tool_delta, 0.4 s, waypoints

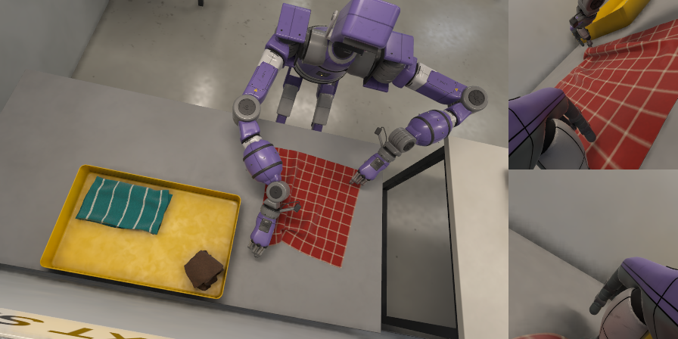R 140 1058 119, -14 92 -37, -33 -40 -85, 18, tips 14 24 124, 15 70 125, 6 43 74, -10 40 66. L 530 1063 397, -10 99 -10, 70 14 70, 25, tips 15 -19 124, 15 -75 125, 7 -44 75, -10 -40 66. Base. Camera 1882, 11 93 36, 99 -12 0

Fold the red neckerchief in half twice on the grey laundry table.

R498502511499500500506t501494502i499500500m500500500r500500500 L499501504500500501508t501507502i500501500m500500499r500500500 B500499500
